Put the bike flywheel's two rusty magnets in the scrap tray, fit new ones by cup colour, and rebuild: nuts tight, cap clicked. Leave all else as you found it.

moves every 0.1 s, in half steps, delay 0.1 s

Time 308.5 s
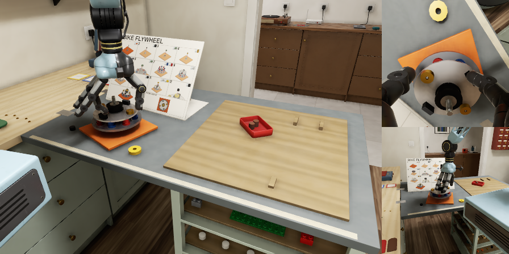C529 R438592453497600499406497466081t500440676i530622659m500544674r470625657e453434380

R515516474t500510500m500496493
R515518474t500510495m500497495
R515518474t500511490
R515516474500500503500t500511485
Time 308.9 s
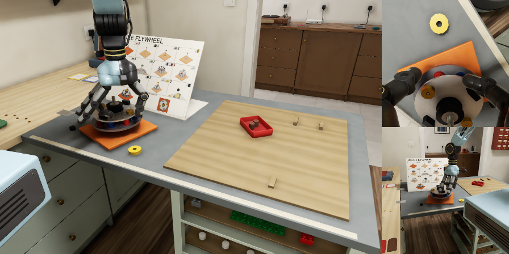C529 R441596447497600499406497466062t500450675i530622659m500535663r470625657e454434379

R515516474t500510489m500499498
R515518474t500506499i500501499m500494497r500498502
R514518476t500498501i500503498m500501500r500500499
R514518476t500499497
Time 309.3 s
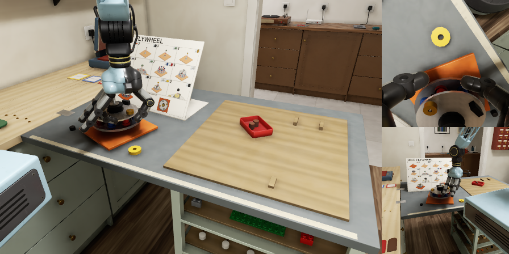C529 R445599442496600499406496466046t500463662i530622659m500533659r470625657e457435377

R514518476t500501498i500502498m500499500r500499500
R514518476t500500496i500502498m500502500r500505496
R514518476498500501500t500500497m500501500r500505496
R515518477t500500498
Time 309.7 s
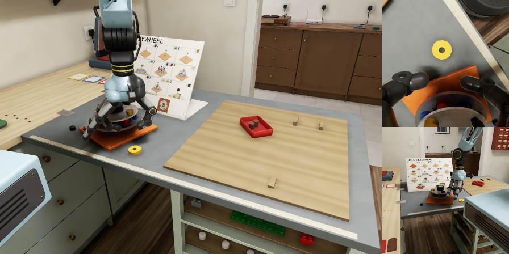C529 R447603437496600499406496466046t500463660i530624657m500532659r470620661e459436377

R512518480
R509518482
R507518484
R508518488
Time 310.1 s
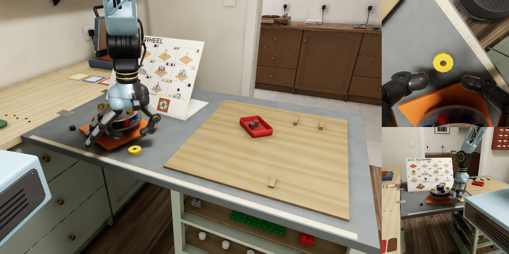C529 R450607432495600498406495466048t500463658i530625657m500534660r470625657e462437377

R505516493
R500514497
R500510500
R500508500
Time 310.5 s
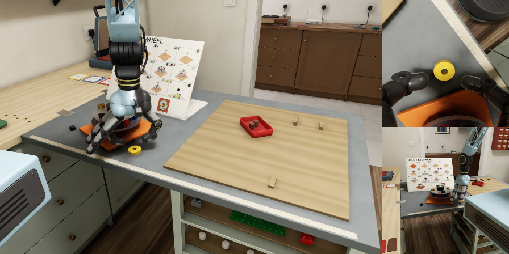C529 R451611430495600498406495466048t500463658i530625657m500534660r470625657e462439379

R500506500
hold
hold
hold
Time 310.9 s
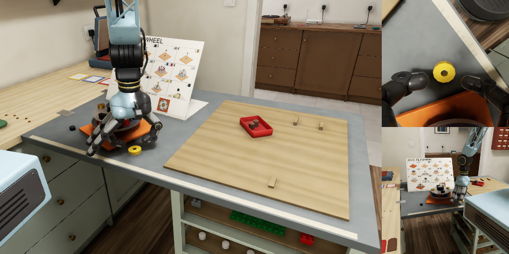C529 R451612430495600498406495466048t500463658i530625657m500534660r470625657e462440380

hold
R500506500
R502510499
R502510499
R500508497
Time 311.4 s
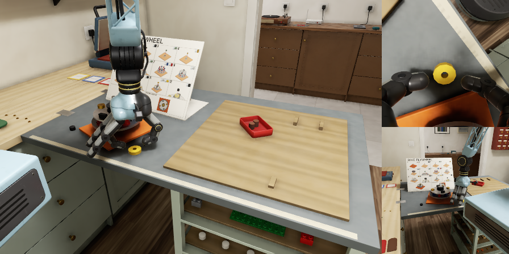C529 R451614430495600498406495466048t500463658i530625657m500534660r470625657e463441381

R499508498
R500510500
R501510502
R500510500
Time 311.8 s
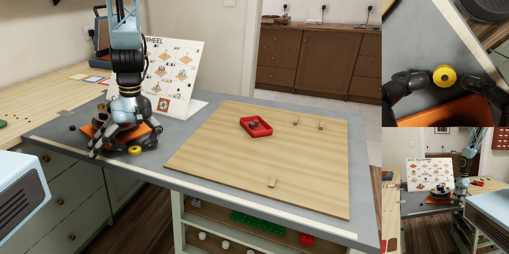C529 R451616430495600498406495466048t500463658i530625657m500534660r470625657e463442382

R499510498
R499512498
R500512500
R500510500
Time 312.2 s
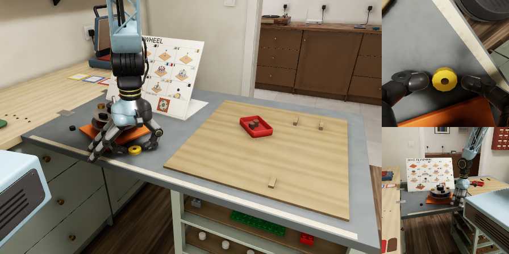C529 R451618430495600498406495466048t500463658i530625657m500534660r470625657e463443384

R500508500
R500500500
hold
hold
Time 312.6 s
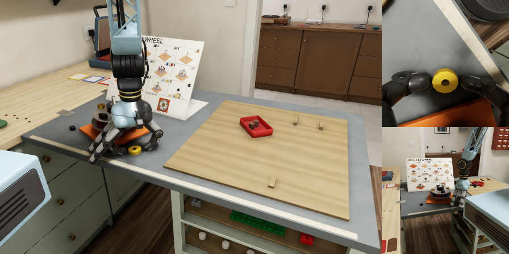C529 R451619430496600498406495466048t500463658i530625657m500534660r470625657e463444385

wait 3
Rm500499500
R500502500t500504500m500496500
Rt500507500m500492500
R499502498501498502500t500511500m500490500
Rt500511500m500490500
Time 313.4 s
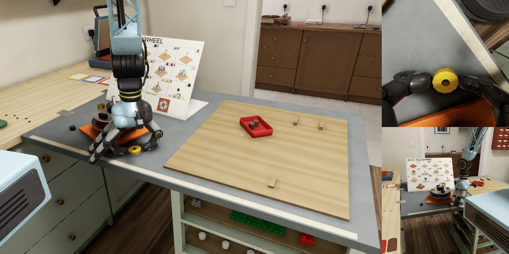C529 R451619430496600498406495466039t500467658i530625657m500529660r470625657e463444385

Rt500501500m500499500
Rt500499499i500498502m500497498r500499501
R498502501t500501498i500493506m500493496r500495504
Rt500504498m500490495r500492506
Ri500492506m500491496r500493506
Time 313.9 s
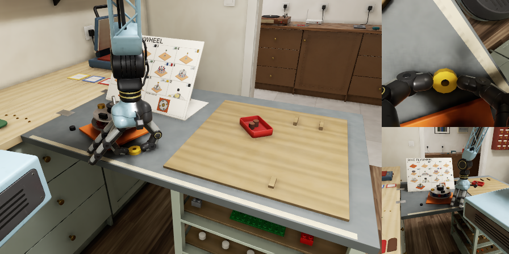C529 R451619430495600499406495465034t500470657i530623658m500527660r470624658e463444384

Rt500506498i500492506m500490497r500492506
R500494500i500492506m500491497r500492506
R500484500i500492505r500492506
R500464503i500492505r500492505
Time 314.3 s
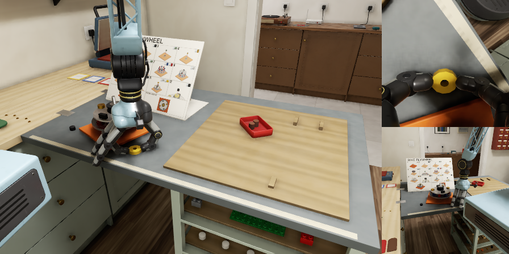C529 R451619430495600499406495465032t500470657i530613666m500525659r470614666e463444384

R495442509i500492505r500492505
R483422530i500492505r500493504
R473412552i500492505r500493504
R463412568i500493504r500494503
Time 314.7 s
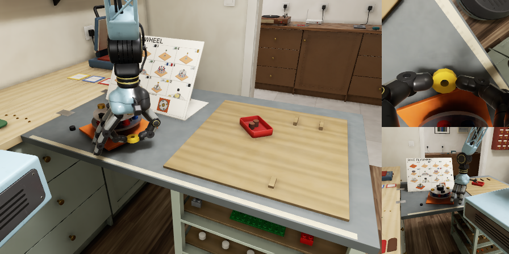C529 R450607433495600499406495465032t500470657i530604672m500525659r470605672e462437377

R458418574
R454424580r500496502
R452434587498500501500
R449452592i500499500r500497501
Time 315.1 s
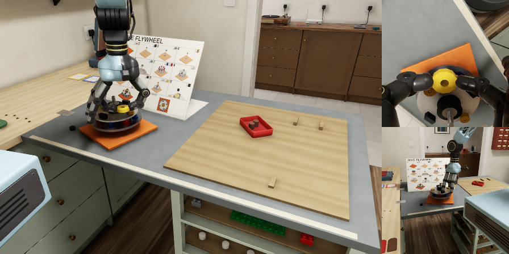C529 R441589448495600499406495465032t500470657i530598676m500525659r470599675e456432374

R448472593
R456492576
R471504553i500498500r500499500
R486506527
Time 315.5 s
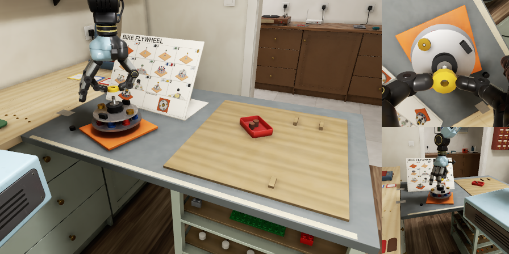C529 R430582467495600498406494465032t500470657i530596676m500525659r470596676e452436383

R493502511
hold
hold
R501500502
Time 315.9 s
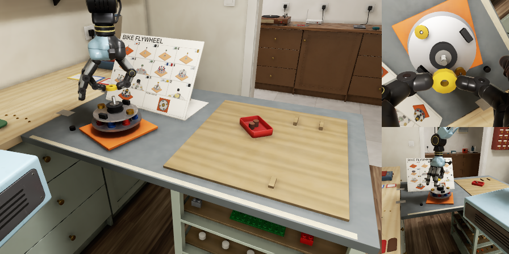C529 R428583471495600498406494465032t500470657i530594676m500525659r470595676e451438386

hold
R500500497
R504502486
R511504475
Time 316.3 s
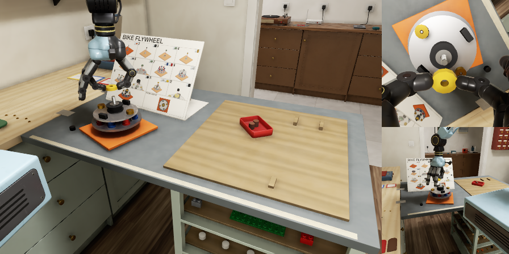C529 R428583471495600498406494465032t500470657i530594676m500525659r470595676e451438386

R512508474
R509510480
R504506489
hold
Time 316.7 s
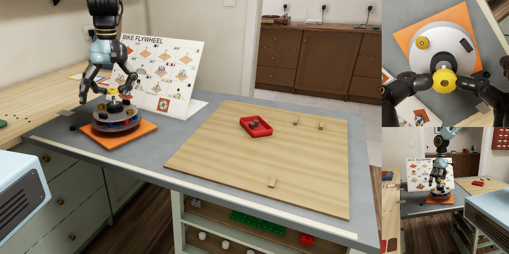C529 R431584466495600498406494465032t500470657i530594676m500525659r470595676e452437384

hold
hold
hold
R500502500
R500504500
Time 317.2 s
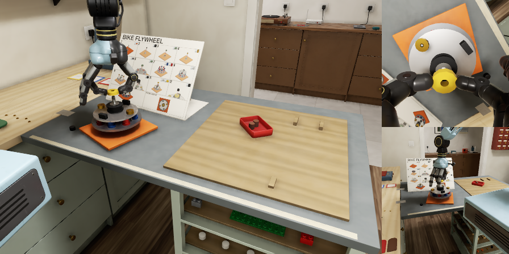C529 R431585466495600498406494465032t500470657i530594676m500525659r470595676e452437384

R500506500
R500508500
R500508500
R500510500
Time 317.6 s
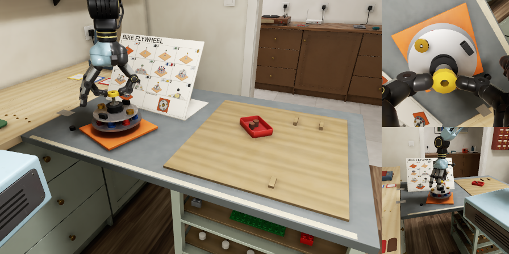C529 R431586466495600498406494465032t500470657i530594676m500525659r470595676e452437384

R500510500
R500498500
hold
hold
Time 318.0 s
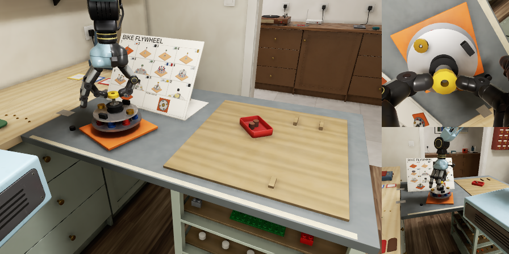C529 R431587466495600498406494465032t500470657i530594676m500525659r470595676e452438385

hold
hold
hold
hold
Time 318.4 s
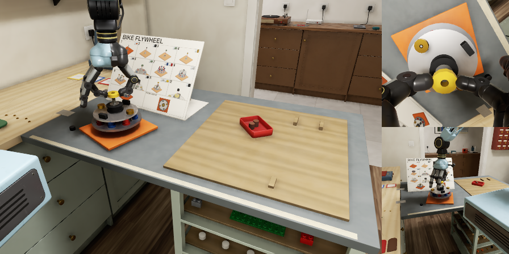C529 R431587466495600498406494465032t500470657i530594676m500525659r470595676e452438385

R498502501
hold
R498502501
R497500500
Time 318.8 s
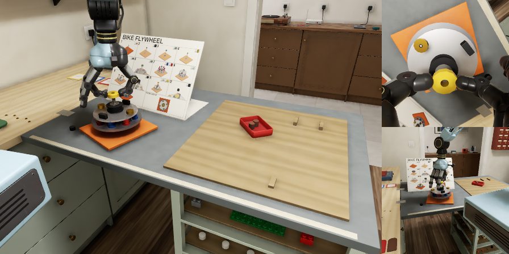C529 R431587466495600498406494465032t500470657i530594676m500525659r470595676e452438385

R497500497
R499500496
R503500495
hold
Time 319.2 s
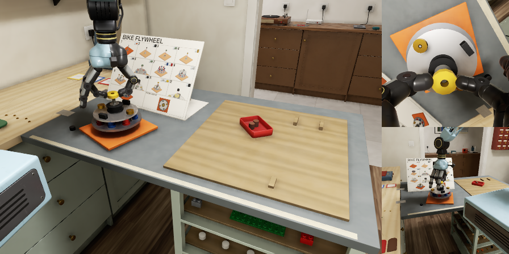C529 R430587466495600498406494465032t500470657i530594676m500525659r470595676e452438385

R504498499
R504500502
R503502503
R501502504
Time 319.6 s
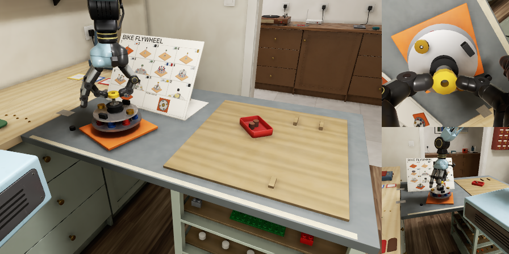C529 R431587465495600498406494465032t500470657i530594676m500525659r470595676e452438385

R498502504
R497502503
R494502499
R496504498
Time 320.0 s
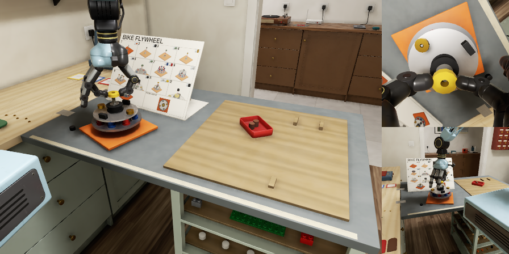C529 R431587466495600498406494465032t500470657i530594676m500525659r470595676e452438385

R500504497
hold
hold
hold
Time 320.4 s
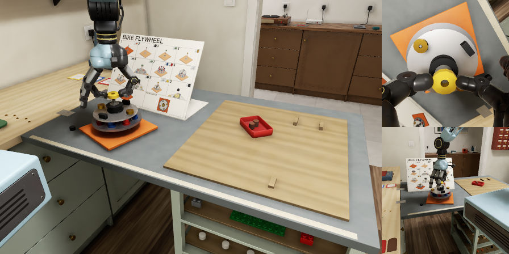C529 R431587466495600498406494465032t500470657i530594676m500525659r470595676e452438385

hold
R500502500
R500506500
R500508500
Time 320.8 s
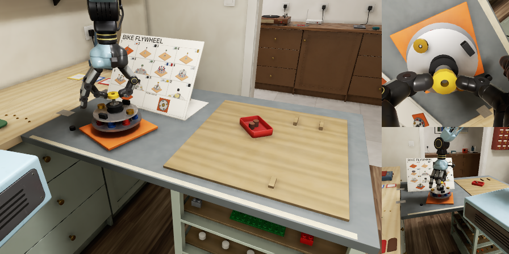C529 R430588466495600498406494465032t500470657i530594676m500525659r470595676e452438385

R500510500
R500510500
R500510500
R502510499
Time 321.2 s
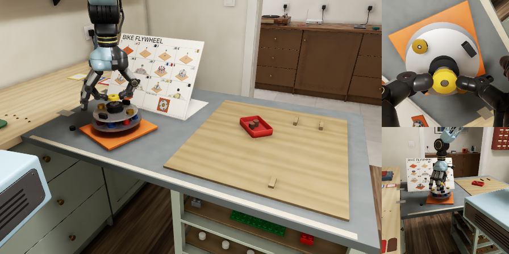C529 R430590466495600498406494465032t500470657i530594676m500525659r470595676e452439386

R500510497
R502508499
R502498499
hold
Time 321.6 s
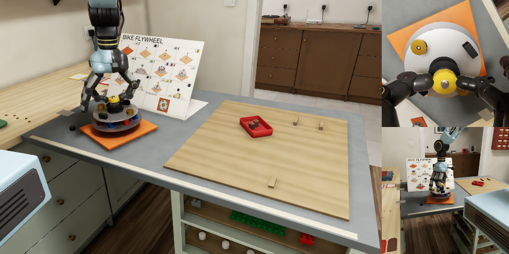C529 R430591466495600498406494465032t500471657i530594676m500526659r470595676e452440387

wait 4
Rt500504499m500493498
Rt500501500m500498500
R500498497500498500500t500499500m500501500
hold
Rt500499500
R502500496t500499500m500501500
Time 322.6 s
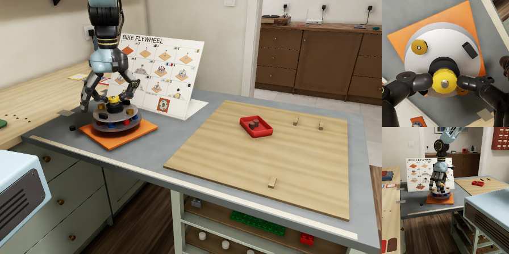C529 R430591466495600498407494464035t500469657i530594676m500527660r470595676e452440387

R507506481t500496500i500502499m500504500r500502499
R516510466500502500500t500494501i500512494m500507500r500512494
R522506471t500495500i500520489m500505500r500517491
R523502494t500498500r500517490
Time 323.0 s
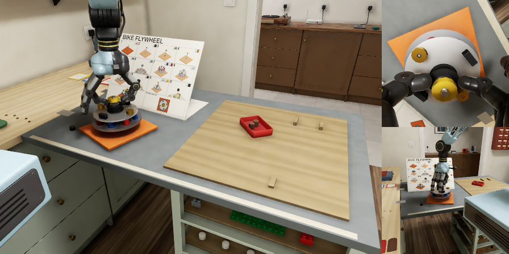C529 R432592462495600498407494465041t500466657i530597675m500530660r470598675e453439385

R515500558i500518488r500516489
R497500609r500513490
R460502580i500509493r500510492
R438502507i500505496m500487497r500506495
